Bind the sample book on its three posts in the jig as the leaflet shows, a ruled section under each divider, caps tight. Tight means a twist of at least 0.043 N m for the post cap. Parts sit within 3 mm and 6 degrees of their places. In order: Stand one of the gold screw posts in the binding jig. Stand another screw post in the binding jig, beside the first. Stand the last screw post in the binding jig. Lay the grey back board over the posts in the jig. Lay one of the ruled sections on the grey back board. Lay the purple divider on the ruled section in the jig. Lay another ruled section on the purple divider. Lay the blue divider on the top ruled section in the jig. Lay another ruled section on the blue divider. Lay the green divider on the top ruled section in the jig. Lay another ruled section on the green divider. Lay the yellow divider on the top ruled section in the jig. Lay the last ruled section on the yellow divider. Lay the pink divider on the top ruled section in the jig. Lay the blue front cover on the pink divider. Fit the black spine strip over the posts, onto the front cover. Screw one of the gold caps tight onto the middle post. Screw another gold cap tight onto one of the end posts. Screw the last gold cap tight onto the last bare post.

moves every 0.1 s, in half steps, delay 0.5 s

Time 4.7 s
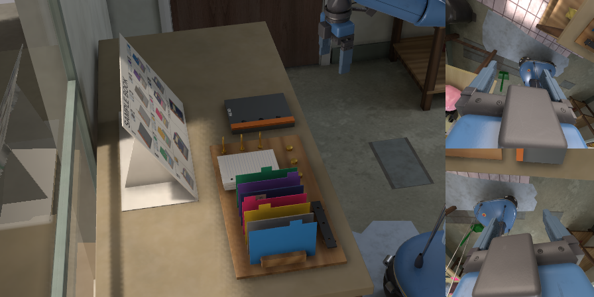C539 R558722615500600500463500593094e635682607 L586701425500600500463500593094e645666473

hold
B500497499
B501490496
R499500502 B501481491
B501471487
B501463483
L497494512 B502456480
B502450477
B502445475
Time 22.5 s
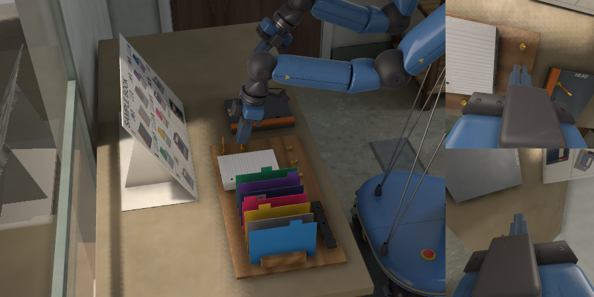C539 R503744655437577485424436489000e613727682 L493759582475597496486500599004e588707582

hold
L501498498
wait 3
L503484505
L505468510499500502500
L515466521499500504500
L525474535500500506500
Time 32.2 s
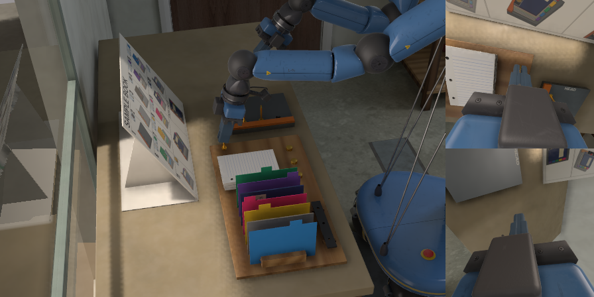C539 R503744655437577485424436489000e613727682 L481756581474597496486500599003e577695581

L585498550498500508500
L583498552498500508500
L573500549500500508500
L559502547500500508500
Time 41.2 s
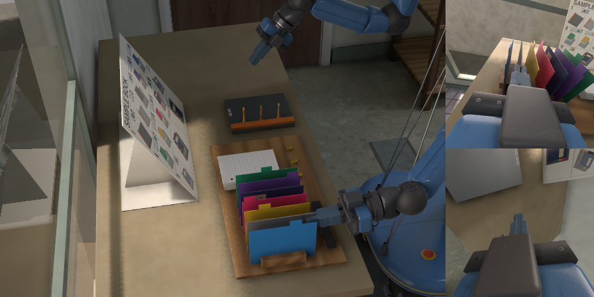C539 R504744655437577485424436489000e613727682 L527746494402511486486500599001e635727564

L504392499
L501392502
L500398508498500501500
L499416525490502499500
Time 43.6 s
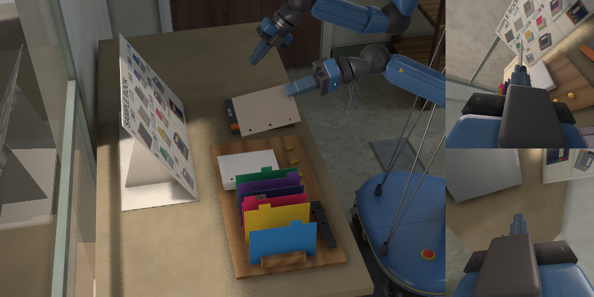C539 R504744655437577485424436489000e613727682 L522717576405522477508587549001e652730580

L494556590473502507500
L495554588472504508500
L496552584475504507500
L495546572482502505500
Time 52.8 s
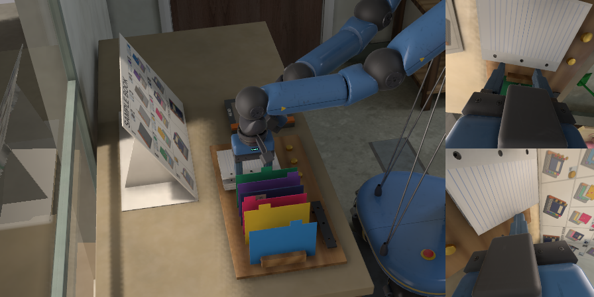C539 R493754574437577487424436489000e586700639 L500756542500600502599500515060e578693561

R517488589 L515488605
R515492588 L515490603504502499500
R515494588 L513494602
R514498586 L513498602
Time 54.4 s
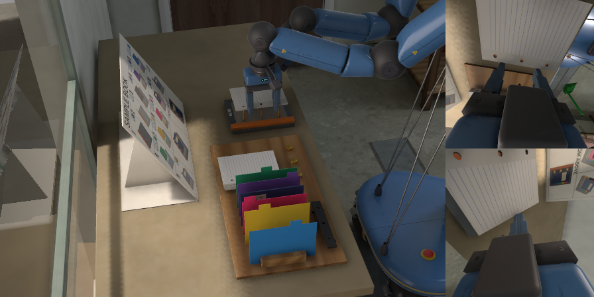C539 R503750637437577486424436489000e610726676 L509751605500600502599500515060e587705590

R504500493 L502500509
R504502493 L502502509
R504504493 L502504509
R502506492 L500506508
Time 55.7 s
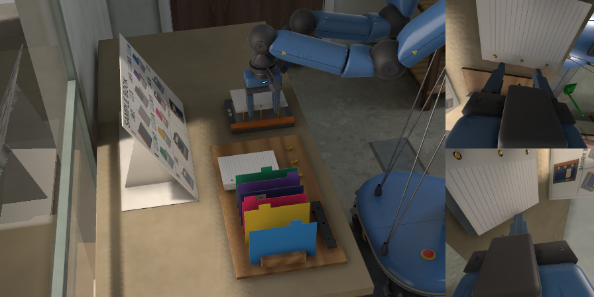C539 R503753639437577487424436489000e611726677 L509755607500600502599500514060e587706591

R502514492 L500514508
R502508492 L500508508
hold
hold
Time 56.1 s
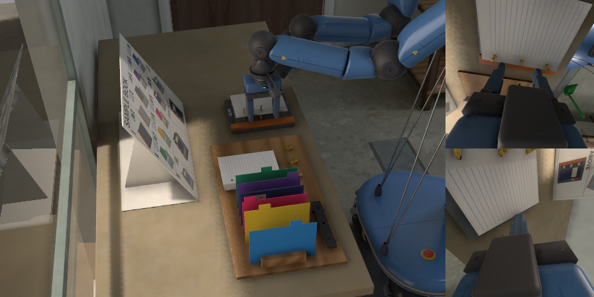C539 R503758639437577487424436489000e612727678 L509759606500600502599500514060e588706591

hold
R501498498 L499498502
R499496504 L501496496
R498492512 L502492492
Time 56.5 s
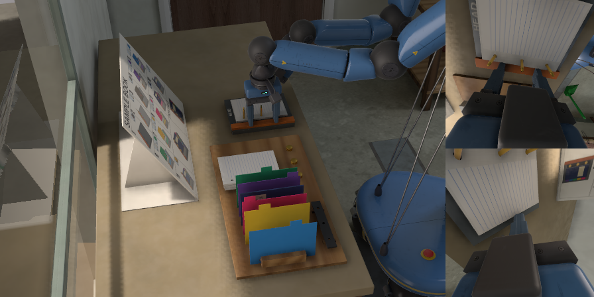C539 R503761639437577487424436489000e613727678 L509763606500600502599499514060e588706591

R498486522 L505488489
R499472533 L510472488
R498458543 L513456485501500502460
R501448552 L517450478504494507460
R504442556 L522456469509486513460
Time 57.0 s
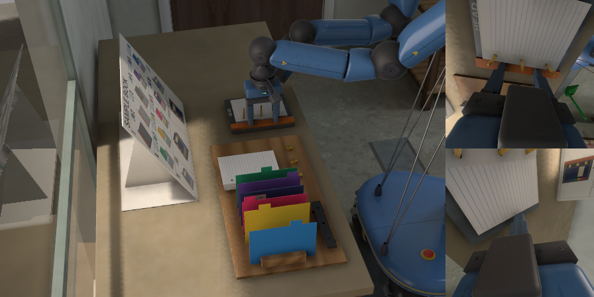C539 R503761639437577486424436489000e613727678 L509762606500600503599500514060e588706590

R505452545 L528466456517478522500
R504466530 L532476447523470528469
R502482515 L537480440526464533500
R501494504 L538478434528462538500
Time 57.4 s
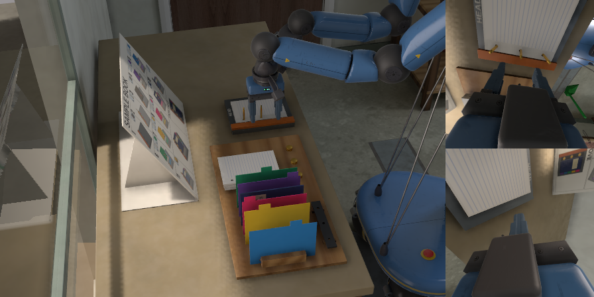C539 R502755646437577485424436489000e613727680 L511756603499600504599501514060e590708589

L539478432530460540500
L539478432530458540500
L534482429528460540500
L529486423528460540500
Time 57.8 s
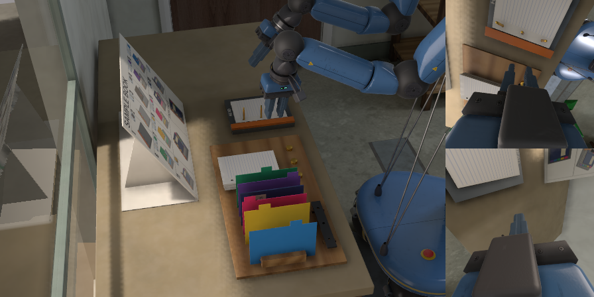C539 R503745656437577485424436489000e613727682 L517748594482597514594513530020e603718582

L523492417530458540500
L517496413530458540500
L514502410530460540500
L511506407530460540500
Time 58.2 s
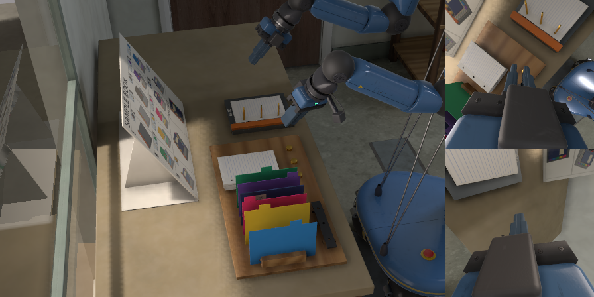C539 R503744656438577485424436489000e613727682 L525743579449583524574528561013e627727577

L506508402528458540500
L503510401527460537500
L501512413523466534500
L499512427519470527500
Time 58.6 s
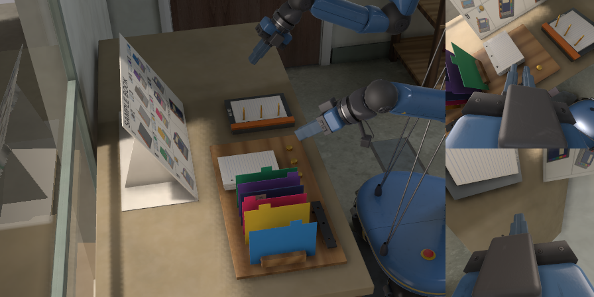C539 R503744657438577485424436489000e613727682 L530741562421558520542528586013e647730580

L498512443515476519500
L500508458510484515500
L500506473507490511500
L499504481505492506500
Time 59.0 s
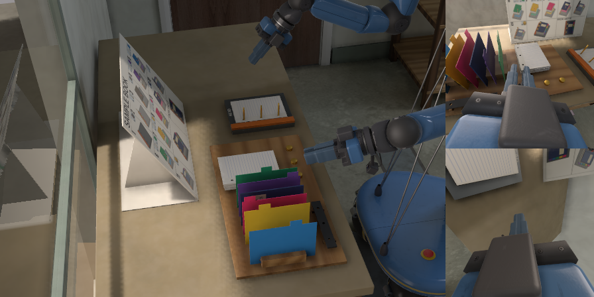C539 R503744657437577485424436489000e613727682 L532742541404529504508515599013e654729584

hold
hold
L500500500
hold
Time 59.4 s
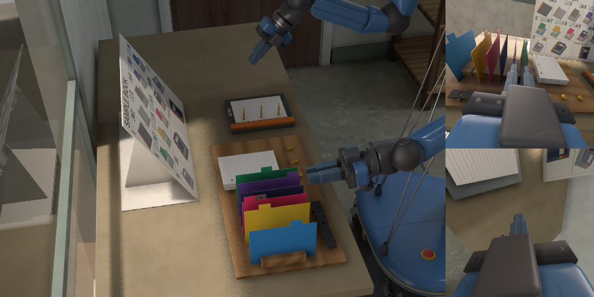C539 R503744656438577485424436489000e613727682 L531745528401513489489503599013e652730583

hold
L482500499
L465502498
L461504497
L466504496
L480500498
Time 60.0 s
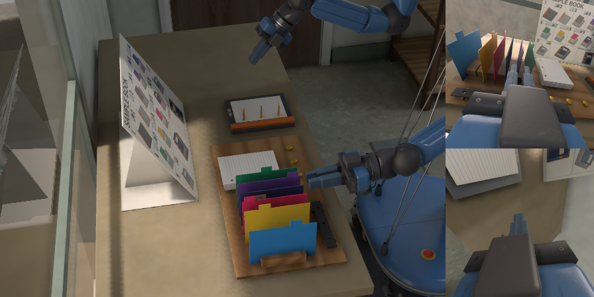C539 R503744656438577485424436489000e613727682 L531745525402511486486500599013e651730583

hold
hold
L502500501499500502486
hold
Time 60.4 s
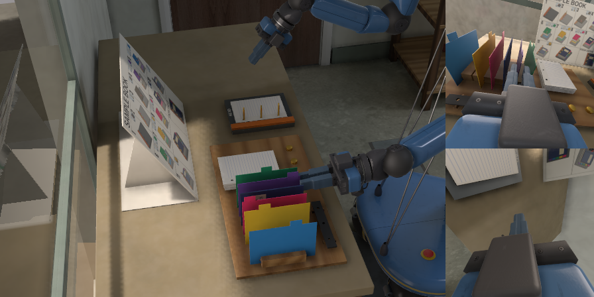C539 R503744656437577485424436489000e613727682 L525746525402511486486500599013e647730579

hold
hold
hold
hold
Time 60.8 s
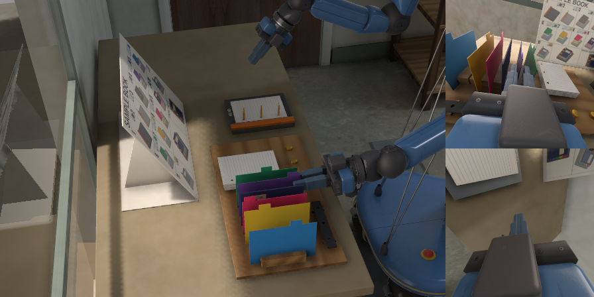C539 R503744656437577485424436489000e613727682 L523746525402511486486500599013e646730578

hold
hold
L501478502
L501454502
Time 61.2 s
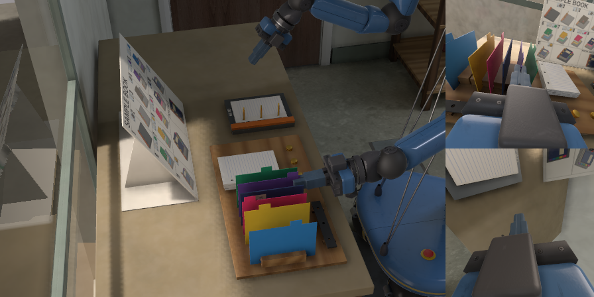C539 R503744656438577485424436489000e613727682 L523746524402510486486501599001e646730578

L501428502
L504408501
L504396499502500501500
L502392501
L501390502500500500500
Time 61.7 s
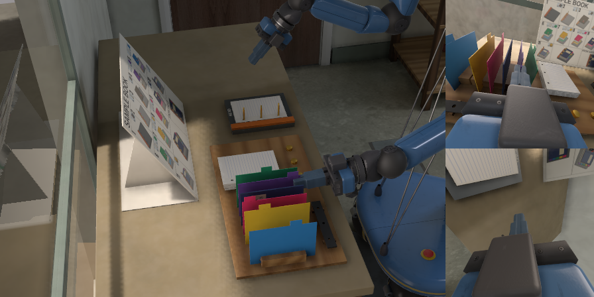C539 R503744656438577485424436489000e613727682 L523744524402510486486501599000e646730578

L503394505498500499500
L499412516492500498500
L495432532487500496500
L495460538485502494500
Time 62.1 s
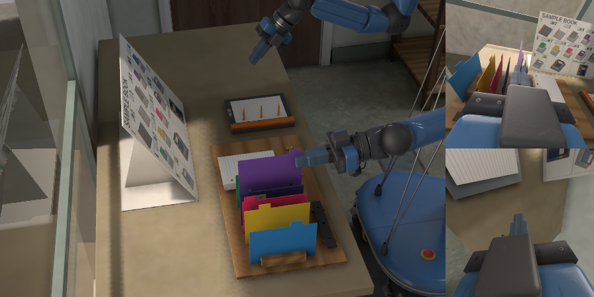C539 R503744657437577485424436489000e613727682 L523726525402511486486500599000e646730578

L495482538483502493500
L494496542481502494500
L493502550479502494500
L493512567470504489500
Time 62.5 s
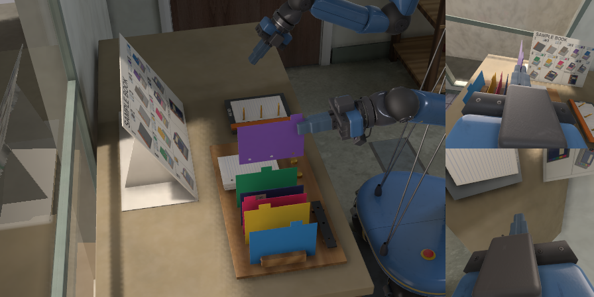C539 R503744656437577485424436489000e613727682 L524703526402511485486503599000e642729576

L493524586458504486500
L495536594450506485500
L498544598444508485500
L501550596444508485500
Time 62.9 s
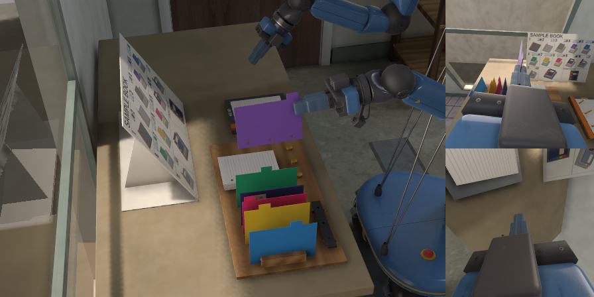C539 R503744657438577485424436489000e613727682 L522698535402514485487517598000e641729576

L503552595446508486500
L502556592450508487500
L502558592453506490500
L502558590454506493500
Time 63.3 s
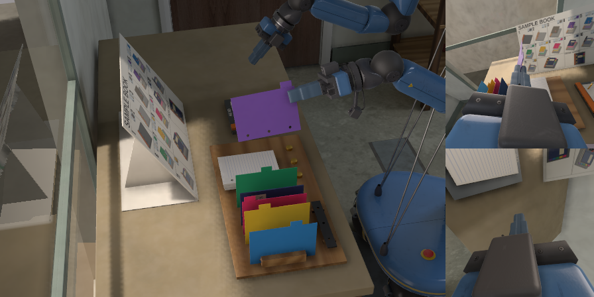C539 R503744657438577486424436489000e613727682 L521703553403519482493546588000e647730580

L500558590457504496500
L498558589463504499500
L498558589466504500500
L497558587470502504500
